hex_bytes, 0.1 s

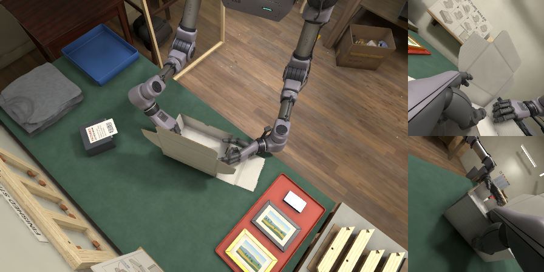R -123 1015 486, -2 95 -32, 93 -10 -36, 14, tips 15 50 122, 23 80 126, 5 79 125, -14 78 121, -35 80 110. L 110 966 424, -91 12 39, 40 11 91, 81, tips 20 -32 124, 29 -130 110, 5 -126 119, -11 -32 68, -26 -31 62. Base. Camera 1047, 3 90 43, 100 -3 0

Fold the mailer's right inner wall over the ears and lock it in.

8037F78058618027E4FFF8008008008007F47F28008008008027EC80B8008008008008008008008008001A5800800800800800800800800800800800800800800800800800800
